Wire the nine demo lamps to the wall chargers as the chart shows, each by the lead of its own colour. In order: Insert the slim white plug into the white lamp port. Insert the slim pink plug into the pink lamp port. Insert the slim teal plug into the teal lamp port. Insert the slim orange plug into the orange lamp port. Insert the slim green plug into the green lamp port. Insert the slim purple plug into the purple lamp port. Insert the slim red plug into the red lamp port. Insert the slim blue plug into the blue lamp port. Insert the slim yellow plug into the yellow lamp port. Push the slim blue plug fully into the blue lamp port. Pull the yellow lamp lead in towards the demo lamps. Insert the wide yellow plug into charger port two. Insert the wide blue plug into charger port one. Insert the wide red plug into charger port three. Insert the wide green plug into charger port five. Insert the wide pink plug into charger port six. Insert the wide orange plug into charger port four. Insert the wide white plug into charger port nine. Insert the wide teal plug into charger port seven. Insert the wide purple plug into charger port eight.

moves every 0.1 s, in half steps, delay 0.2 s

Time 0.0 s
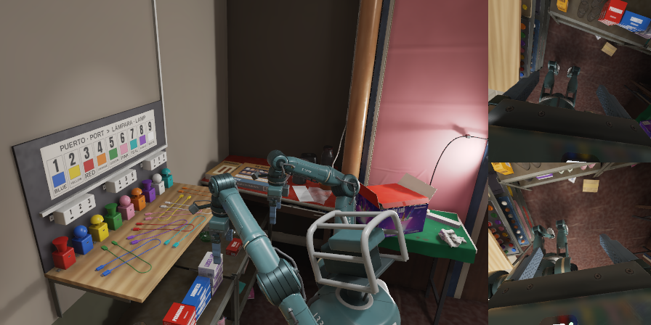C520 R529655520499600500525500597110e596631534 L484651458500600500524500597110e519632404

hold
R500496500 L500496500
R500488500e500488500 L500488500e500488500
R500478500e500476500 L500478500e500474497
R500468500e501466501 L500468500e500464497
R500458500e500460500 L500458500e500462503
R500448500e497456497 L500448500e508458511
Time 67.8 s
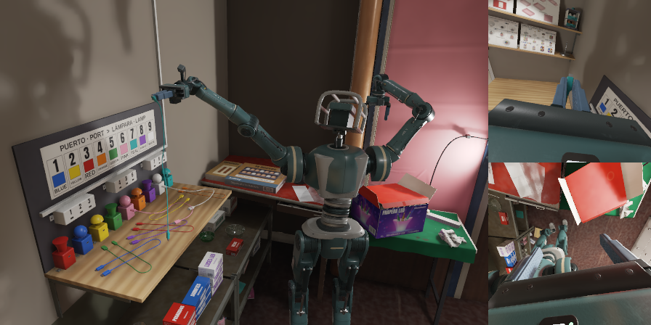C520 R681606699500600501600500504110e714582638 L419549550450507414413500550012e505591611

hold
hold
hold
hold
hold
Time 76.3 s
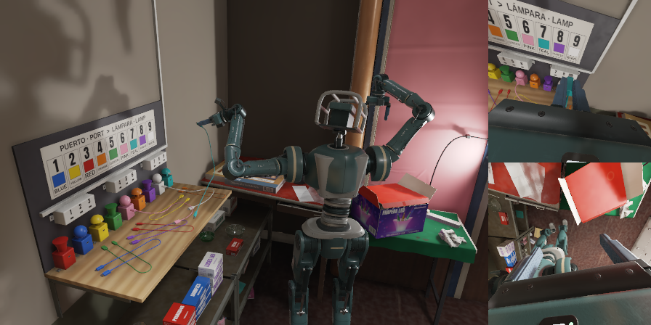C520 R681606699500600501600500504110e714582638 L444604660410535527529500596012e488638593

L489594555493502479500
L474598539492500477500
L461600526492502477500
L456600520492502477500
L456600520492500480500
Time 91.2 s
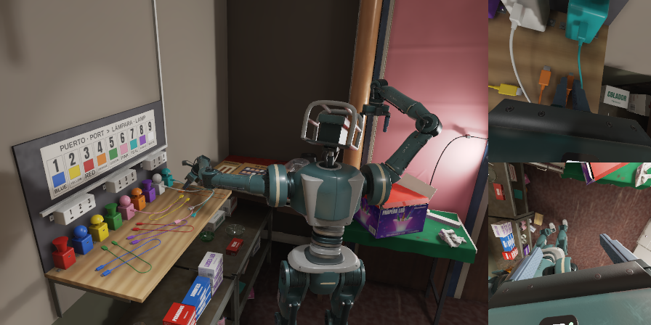C520 R655606637500600501600500504110e688583577 L413705688444581518531500595012e461655606

L503404500
L504396499499500501500e499460504
L506394497500500506500
L504392499504500513500
L504392499507500519500
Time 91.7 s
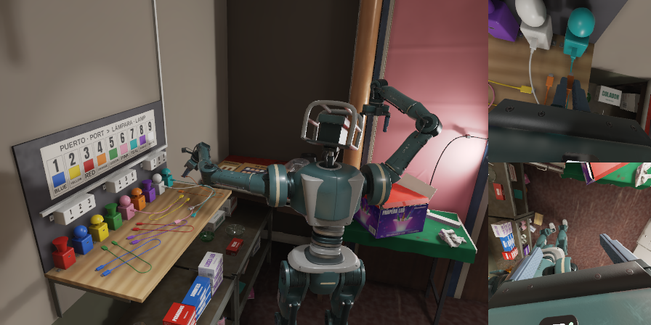C520 R655606637500600501600500504110e688583577 L413683688444581518531500595012e461647605

L501392499508498523500
L500390500507498524500
L501388501507500524500
L503388500509500524500e506468503
L501390499509500524500e506466500
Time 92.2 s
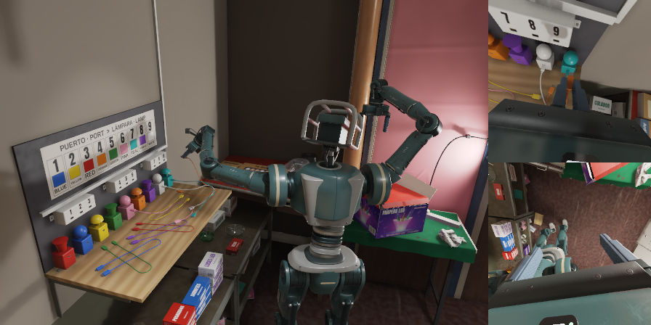C520 R655606637500600501600500504110e688582577 L414653687431569522530500595012e461640605

L500390497508500526500
L500390494508500526500
L499390490508500526500
L499388487509500524500
L497388486509500524500
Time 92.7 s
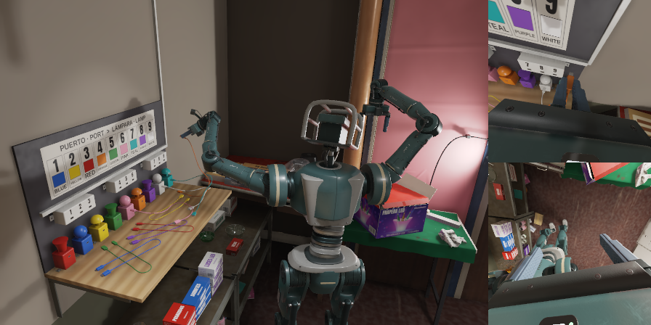C520 R655606637500600501600500504110e688582577 L415623686418550526531500595012e463632607

L497390489508500526500e513464502
L497390489508500526500e514462503
L499388487508500526500e515464505
L499388487509500524500e518464505
L499390487508500523500e523460506
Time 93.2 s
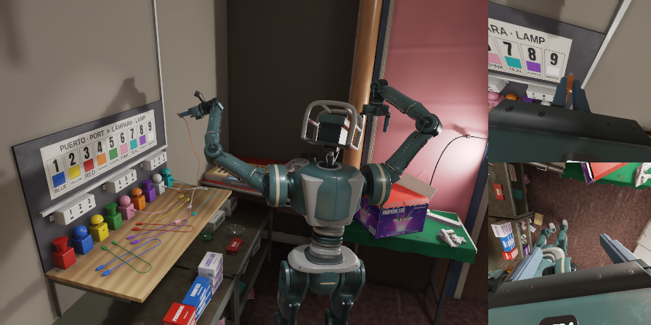C520 R655606637500600501600500504110e688583577 L414593683409528529531500595012e466623607

L497392486505500520500
L497392486505500514500
L497396489503500509500
L499414490501500504500
L502438493
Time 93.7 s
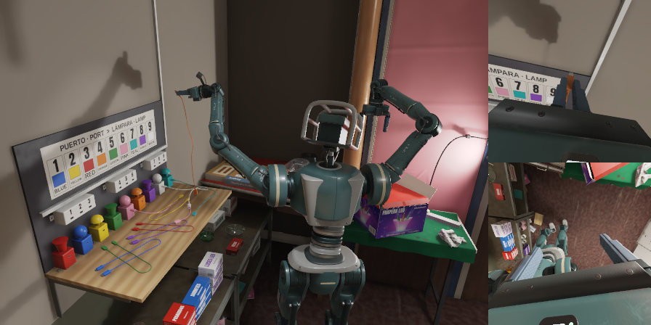C520 R655606637500600501600500504110e688583577 L413564679405509530531500595012e474611610

L500468497
hold
L497500500
hold
hold
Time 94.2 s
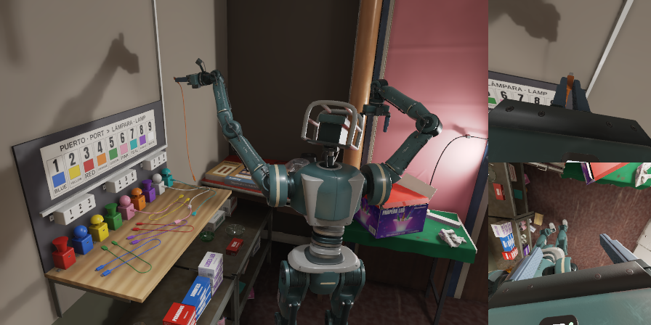C520 R655606637500600501600500504110e688583577 L413549678405507531531500595012e487600614

hold
hold
hold
hold
hold
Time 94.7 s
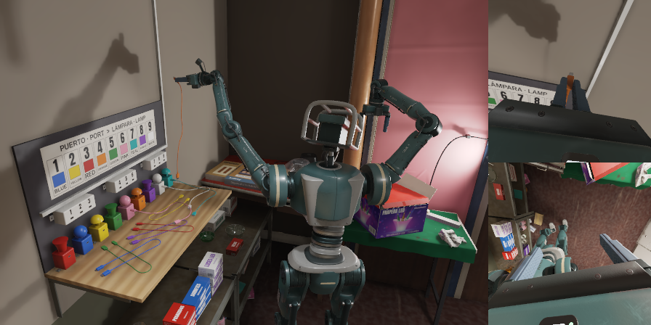C520 R655606637500600501600500504110e688583577 L413550678405507530531500595012e486600614

hold
hold
hold
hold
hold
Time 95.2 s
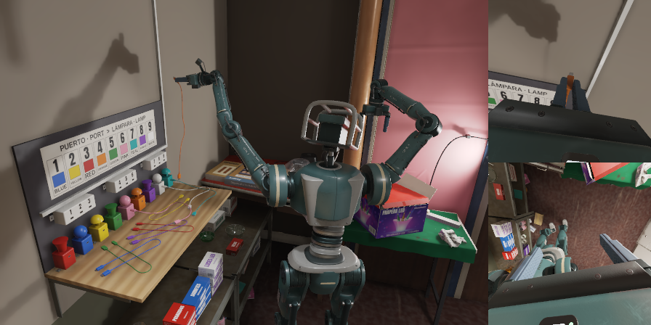C520 R655606637500600501600500504110e688583577 L413550678405507530531500595012e486600614

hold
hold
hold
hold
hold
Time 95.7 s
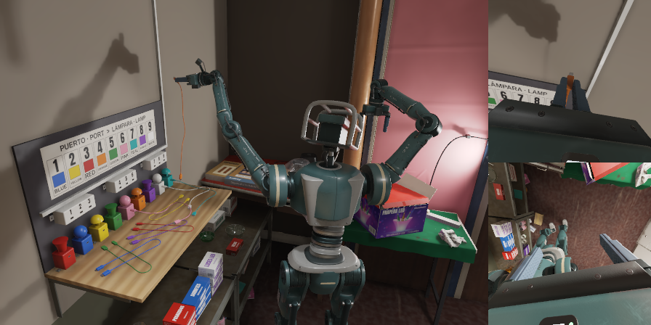C520 R655606637500600501600500504110e688583577 L413550678405507530531500595012e486600614

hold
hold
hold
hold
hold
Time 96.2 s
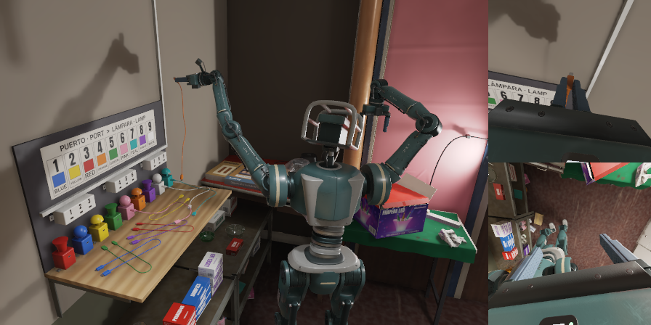C520 R655606637500600501600500504110e688583577 L413550678405507530531500595012e486600614

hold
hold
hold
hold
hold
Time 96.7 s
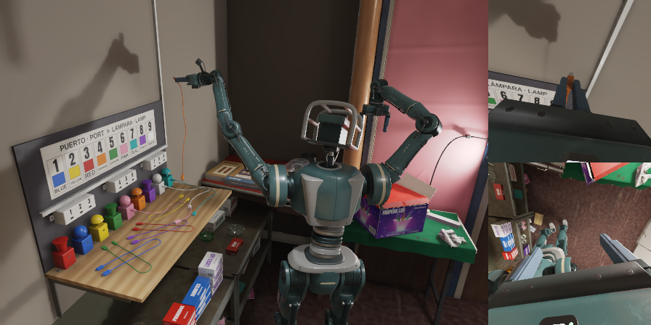C520 R655606637500600501600500504110e688583577 L413550678405507530531500595012e486600614

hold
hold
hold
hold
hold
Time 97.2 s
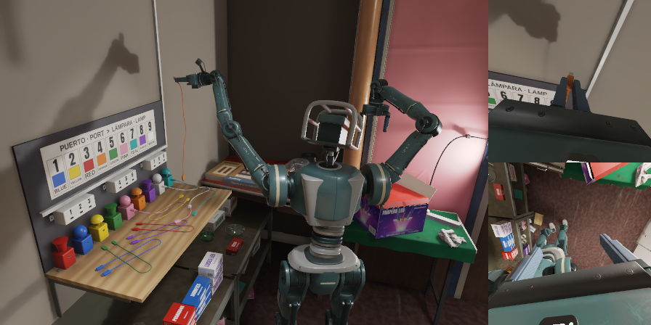C520 R655606637500600501600500504110e688583577 L413550678405507531531500595012e486600614

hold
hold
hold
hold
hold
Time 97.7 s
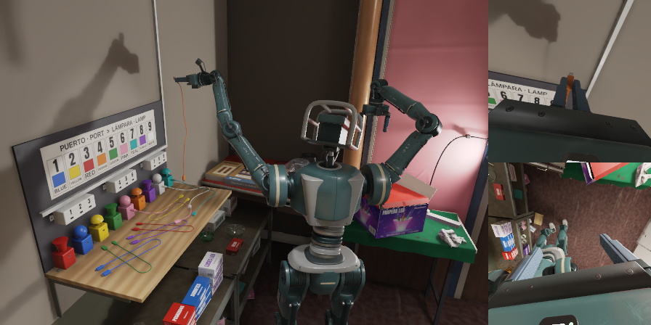C520 R655606637500600501600500504110e688583577 L413550678405507530531500595012e486600614

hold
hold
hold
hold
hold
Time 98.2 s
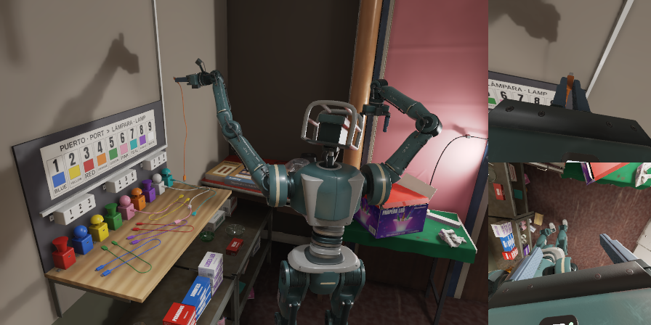C520 R655606637500600501600500504110e688583577 L413550678405507530531500595012e486600614

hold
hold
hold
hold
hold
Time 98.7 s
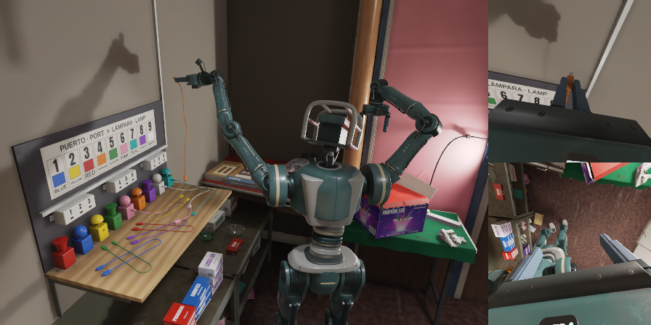C520 R655606637500600501600500504110e688583577 L413550678405507530531500595012e486600614

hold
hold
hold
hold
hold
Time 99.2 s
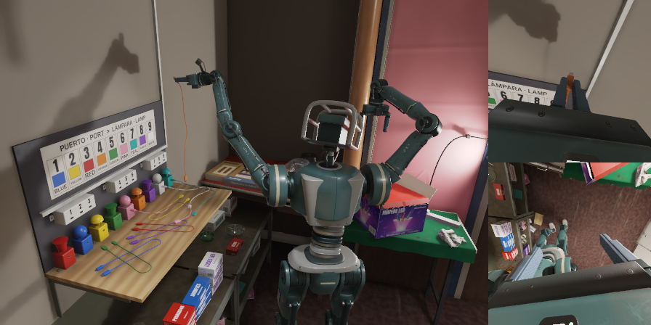C520 R655606637500600501600500504110e688583577 L413550678405507530531500595012e486600614

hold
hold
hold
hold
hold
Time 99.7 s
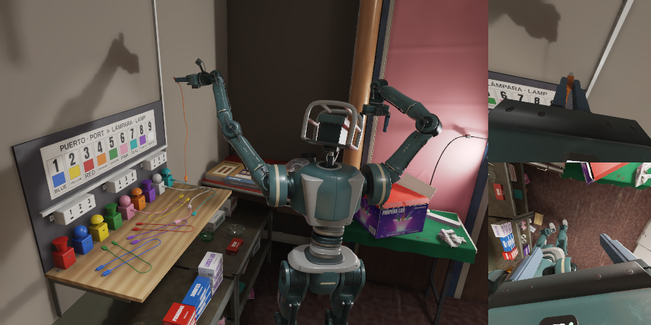C520 R655606637500600501600500504110e688583577 L413550678405507530531500595012e486600614

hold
L500500486
L501498469
L498500452
L498500446
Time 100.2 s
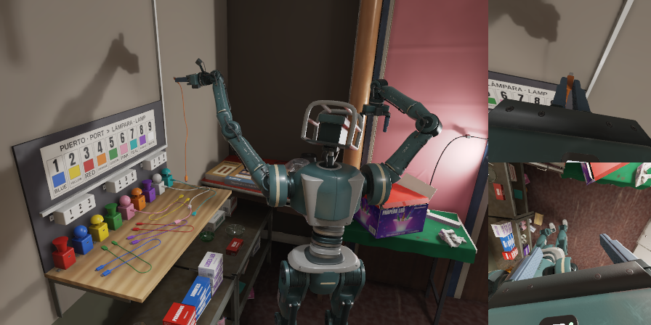C520 R655606637500600501600500504110e688583577 L413549677405507531531500595012e485601613

L500500445e456520457
L503500445500500500500
L501502441
L500502434
L499502418
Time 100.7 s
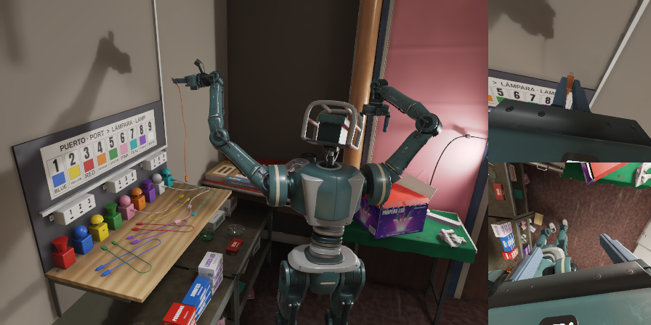C520 R655606637500600501600500504110e688582577 L413549664405507531531500595012e472606603

L500502405
L501502397
L502504393e470526446
L501504391e474524447
L501504391e480524453
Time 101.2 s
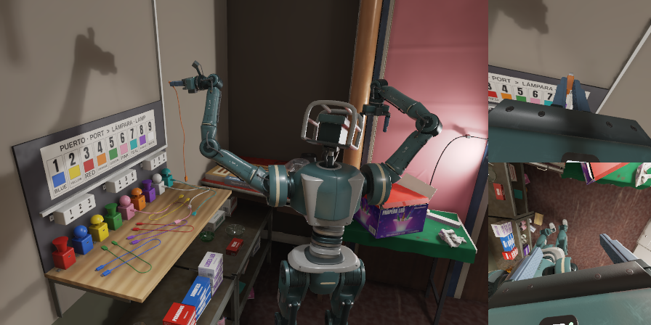C520 R655606637500600501600500504110e688583577 L414550640405507531531500595012e462614591

L501504391
L502504393
L502504393
L501506391e492516483
L501504391e496510490
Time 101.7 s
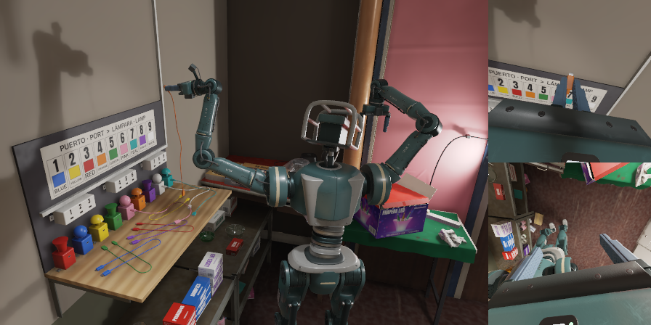C520 R655606637500600501600500504110e688583577 L415551611405507531531500595012e457620579

L501504397e499504496
L502504404e501498499
L502504415e501494496
L501504429e503492497
L501504441e503490500
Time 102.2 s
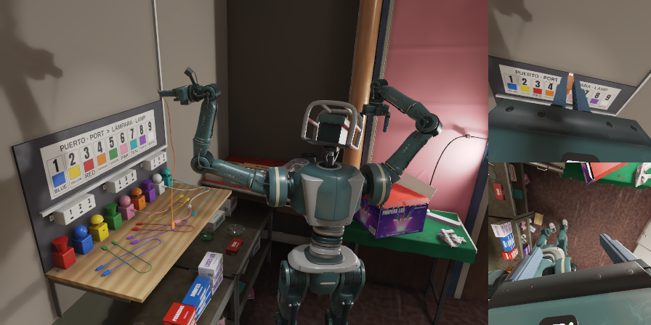C520 R655606637500600501600500504110e688583577 L416553582405507531531500595012e456622576

L501504446500500500500e504490504
L501504449e506486503
L501504452e507486504
L501504455e507484504
L501502466e506486503
